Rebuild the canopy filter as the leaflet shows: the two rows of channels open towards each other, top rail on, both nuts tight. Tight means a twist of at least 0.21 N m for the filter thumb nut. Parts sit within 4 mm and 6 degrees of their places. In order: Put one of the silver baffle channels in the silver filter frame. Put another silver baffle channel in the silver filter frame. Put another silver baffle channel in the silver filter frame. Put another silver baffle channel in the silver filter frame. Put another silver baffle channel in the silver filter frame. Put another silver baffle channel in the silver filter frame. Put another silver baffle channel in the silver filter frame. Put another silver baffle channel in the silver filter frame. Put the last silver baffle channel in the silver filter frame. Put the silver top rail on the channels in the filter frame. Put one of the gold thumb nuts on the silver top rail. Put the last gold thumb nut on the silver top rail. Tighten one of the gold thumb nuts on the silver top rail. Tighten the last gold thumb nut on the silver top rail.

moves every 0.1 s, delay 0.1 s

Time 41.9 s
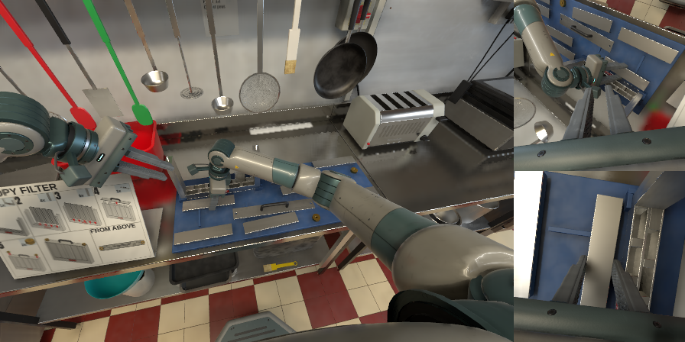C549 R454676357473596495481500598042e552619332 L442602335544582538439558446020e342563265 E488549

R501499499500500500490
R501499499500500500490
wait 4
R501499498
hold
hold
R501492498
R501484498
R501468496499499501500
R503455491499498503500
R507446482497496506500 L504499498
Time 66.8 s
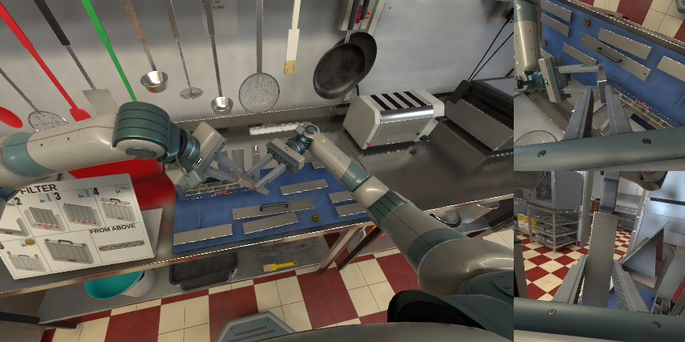C549 R493627345425514435434500575042e590626318 L485609338543582537438557446020e374573304 E488549

L507512505
L504506502
hold
L500500499501500500480
hold
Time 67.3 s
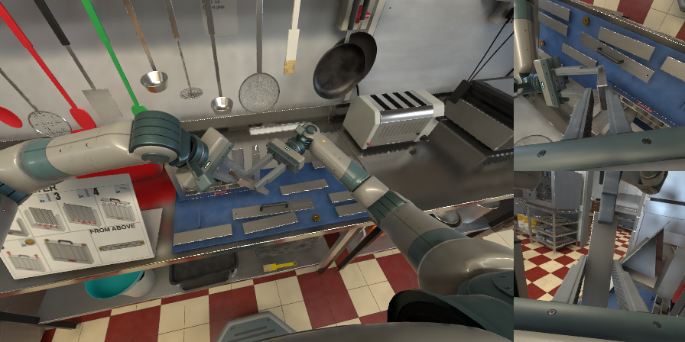C549 R493627345425514435434500575042e590626318 L487613340543582537438557446020e376577305 E488549

hold
hold
R500499499500500500523
hold
hold
hold
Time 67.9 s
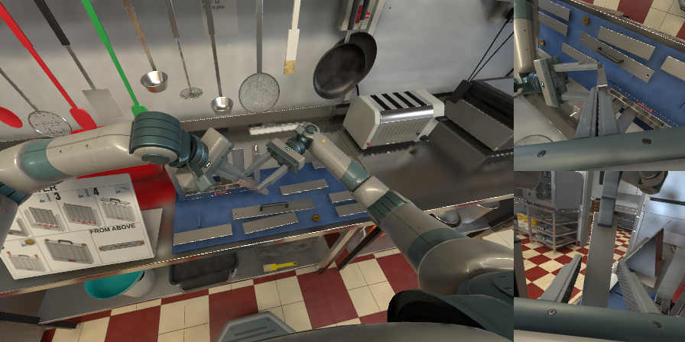C549 R493627345425514435434500576065e591626318 L487613340543582537438557446001e376577305 E488549

L500499498500500500500
hold
R500499499
R505498502
R510497507 L500499499500499500500
R518495515 L497499499499497500500
R523494519 L494500500498494500500
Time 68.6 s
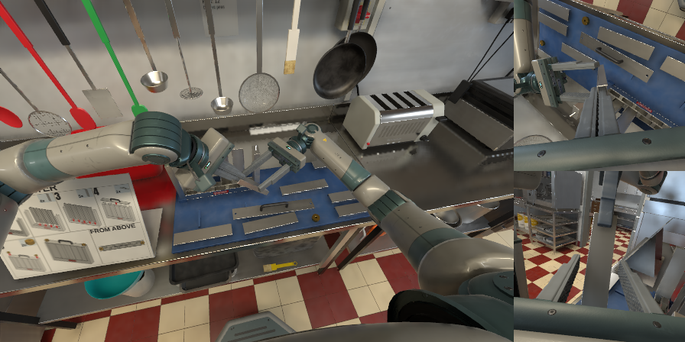C549 R494626346425514435435500576065e591626318 L487613340543582537438557446001e376577306 E488549

R520495516 L488501501496488500500
R513497510 L482503502494483500500
L477504502492479500500
L474504503491476500500
L473504505490475500500
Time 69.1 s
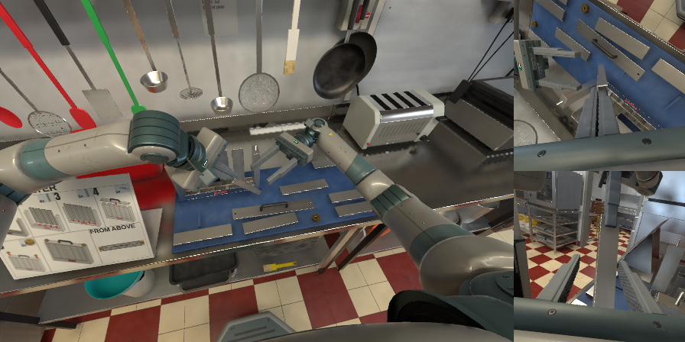C549 R500625351425514435435500576065e592623320 L481614341536585539450552431001e376577305 E488549

R499499498500500499492 L472505507490475500500
R497502496501501498500 L472505508490475500500
R492506494503502495500 L471506509490475500500
R485513488505505490500 L470506509490474500500
R477520484508508485500 L469506510490475500500
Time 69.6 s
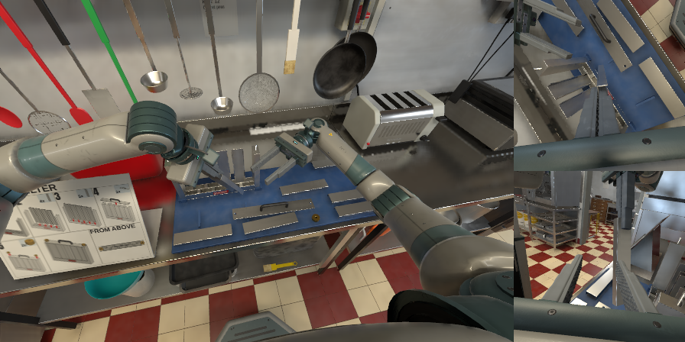C549 R499627350425517436435501576057e593623320 L470617344523590536477541412001e375576304 E488549

R473525480509510481500 L468506511491475500500
R470528479511511479500 L467507512491475501500
R469528479511512478500 L468507513491476501500
R469529479511512478500 L471506512492478500500
R470529479511512478500e496501502 L478504509494484500500
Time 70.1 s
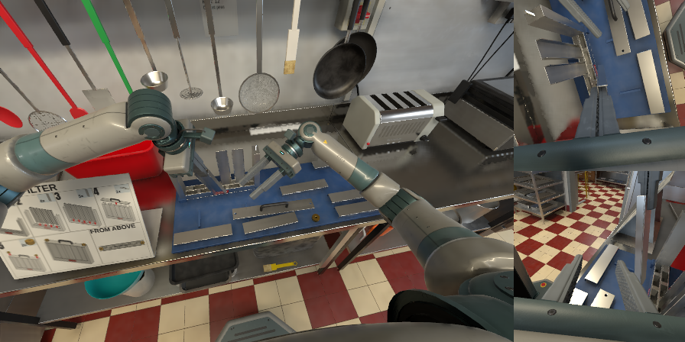C549 R488637343426545450447506585057e597623318 L458620349511595529508528405001e373576303 E488549

R471529479511512479500 L485503505496489500500
R471528479511511479500 L492501502
R472527479511511478500
R472527479512511478500
R472527479512512478500
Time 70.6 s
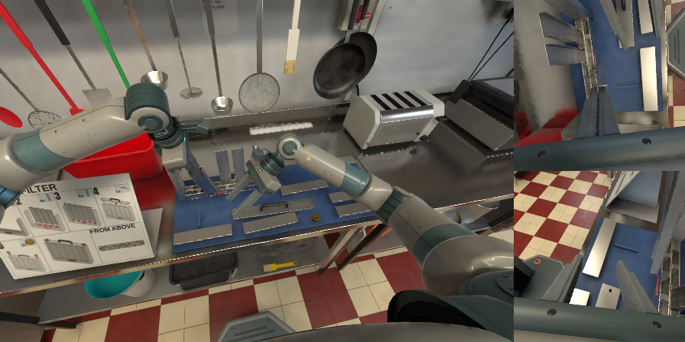C549 R477649335437571469463507593057e594623319 L453621351508596526520524405001e372576302 E488549

R473526480511512479500
R475524481511511480500
R480518485509509484500
R486513488507507488500
R492507493504504493500
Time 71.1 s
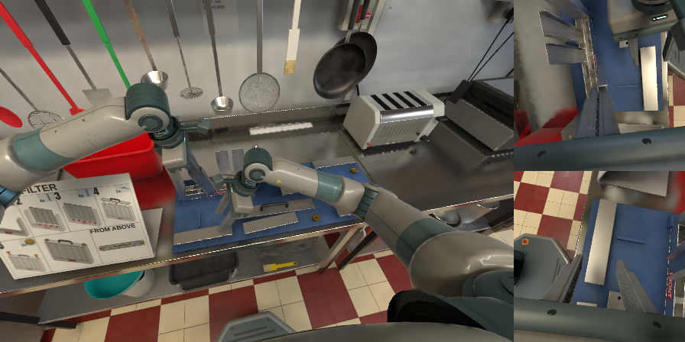C549 R467659328456589488478501597057e579624324 L453621351508596526520524405001e372576302 E488549

hold
hold
hold
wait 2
R499503499 L500499503
R497507499 L499500508
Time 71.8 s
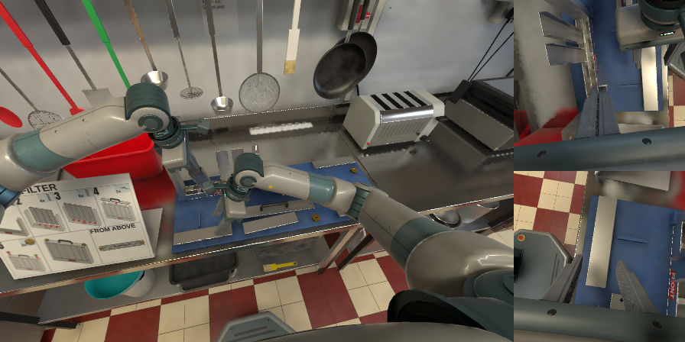C549 R466660327459591492480500598057e573625325 L453621351508596526520524405001e372576302 E488549

R493516498 L498501517
R489523498 L497502524
R487528498500501500500 L496503530
R487529498 L496504532
R488527497 L496505528
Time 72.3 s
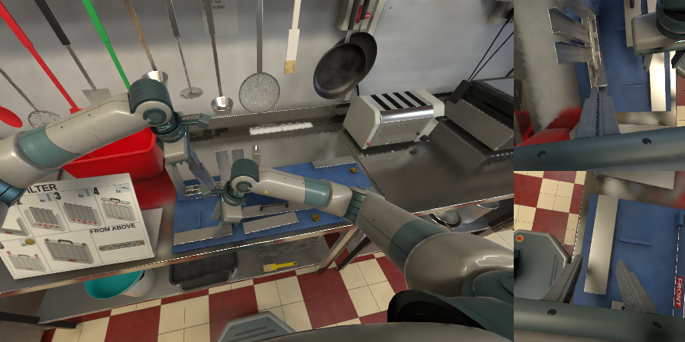C549 R463666327459591492480500598057e571627323 L452622358508596525520524405001e374576304 E488549

R490524497 L497507521
R493517497 L499508512
R496510498 L499508504
R498504498 L499506498
R499501499500500500460 L497503494
